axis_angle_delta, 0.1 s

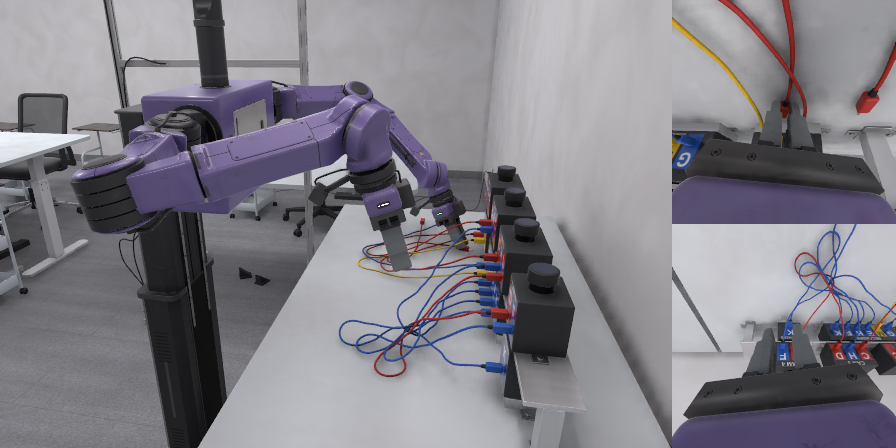R 504 -379 1113, 29 7 -95, -25 97 0, 26. L 625 256 872, 44 -15 -88, 33 94 0, 13. Base. Camera 560 -1086 1446, -20 91 -37, 98 21 -1

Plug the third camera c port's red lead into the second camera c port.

right position: 0.1 0.1 0.0; rotation: -0.56 0.83 0.01 0.1
left position: -0.3 0.0 3.3; rotation: 0.34 0.90 0.26 0.4; gripper: 0.0
base: 0.0 0.0 0.0
